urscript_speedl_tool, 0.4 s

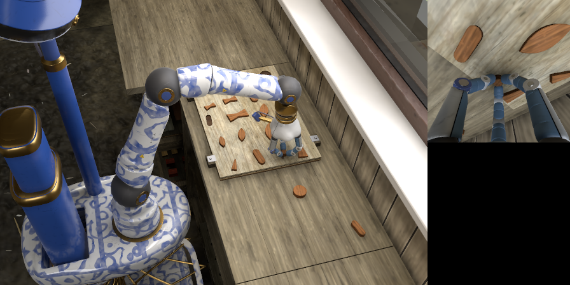R 210 1108 949, 7 100 2, 83 -7 56, 12, tips 0 -15 146, 11 6 146, -13 7 146. Base. Camera 1943, 0 75 66, 100 0 0

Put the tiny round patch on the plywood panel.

speedl(in_tool([0.000, 0.000, 0.004, 0.00, 0.00, 0.00]), a=5)
rq_move(243)
set_thumb([0.000, -0.027, 0.012])
set_index([0.029, 0.019, 0.019])
set_middle([-0.032, 0.016, 0.020])
set_base([0.000, 0.000, 0.000])
